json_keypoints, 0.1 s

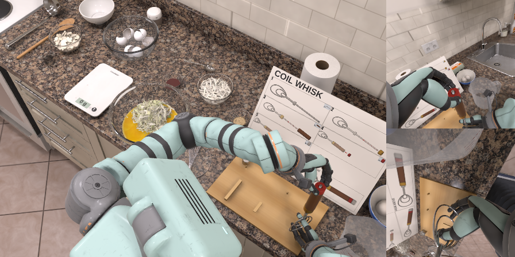R 396 -123 91, 56 82 -9, -5 -8 -100, 42, tips 14 13 105, 19 72 106, 4 64 107. L 387 -136 329, -8 -45 -89, -98 18 0, 20, tips 13 -23 104, 17 -56 105, 4 -56 105. Base. Camera -136 -192 1197, 45 37 -81, 61 -79 -2
{"right": {"points": [328.2, -221.3, 101.6, 397.3, -120.4, 121.5, 394.2, -125.0, 60.0], "thumb": [14.2, 13.4, 105.1], "index": [19.0, 71.8, 105.9], "middle": [3.6, 63.7, 107.0]}, "left": {"points": [396.9, -82.4, 435.7, 367.7, -132.9, 329.0, 406.8, -139.9, 329.0], "thumb": [13.3, -23.5, 103.9], "index": [17.4, -55.5, 104.9], "middle": [3.7, -56.2, 105.4]}, "base": [0.0, 0.0, 0.000]}

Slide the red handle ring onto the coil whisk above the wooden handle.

{"right": {"points": [328.2, -221.7, 102.0, 396.8, -121.3, 114.3, 394.5, -124.9, 67.9], "thumb": [15.0, 30.7, 102.8], "index": [18.0, 61.0, 105.8], "middle": [4.1, 54.9, 105.4]}, "left": {"points": [396.9, -82.4, 435.9, 374.8, -134.3, 329.3, 399.4, -138.6, 329.2], "thumb": [13.3, -28.5, 102.9], "index": [17.4, -52.5, 103.8], "middle": [3.7, -54.2, 104.4]}, "base": [0.1, 0.0, 0.000]}
